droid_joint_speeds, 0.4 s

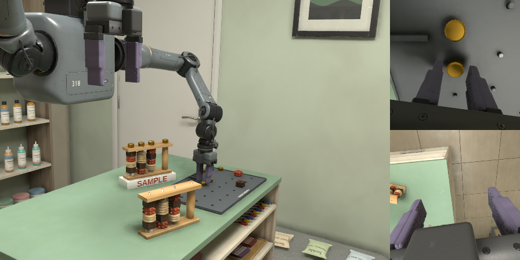R joints -30 146 25 79 -81 49 111, 511 -428 515, 0 0 -100, 0 -100 0, 94. L joints 81 74 -124 108 -50 -14 14, 322 426 38, 0 0 -100, 96 -28 0, 36. Torso joints 661. Base. Camera 926 -977 563, -41 89 -20, 90 43 4

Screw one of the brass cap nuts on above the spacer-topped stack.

[0.00, 0.00, 0.00, -0.01, 0.00, 0.01, -0.01, 0.00, -0.17, -0.04, 0.11, -0.08, 0.05, -0.02, -0.04, 0.62, -0.002, 0.000, 0.000, 0.000]
